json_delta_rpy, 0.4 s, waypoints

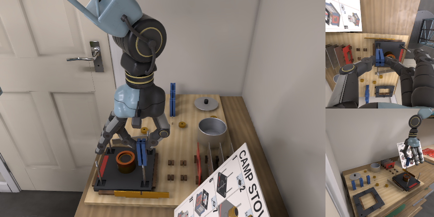R 616 -18 200, -5 1 -100, -99 13 6, 15, tips 0 -20 175, 30 99 175, 0 18 177, -30 101 174. Base. Camera 646 -483 634, 5 81 -58, 100 -7 -2

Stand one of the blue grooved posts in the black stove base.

{"arm": {"position": {"x": -0.2, "y": 0.1, "z": -9.8}, "grip": 0.00, "thumb": {"thumb_x": 0.0, "thumb_y": 20.4, "thumb_z": -9.1}, "index": {"index_x": 0.0, "index_y": 0.3, "index_z": -0.1}, "middle": {"middle_x": 0.0, "middle_y": -31.9, "middle_z": -16.1}, "ring": {"ring_x": 0.0, "ring_y": -0.3, "ring_z": 0.2}}, "base": {"forward": -0.1, "left": 0.0, "turn_left": 0.0}}
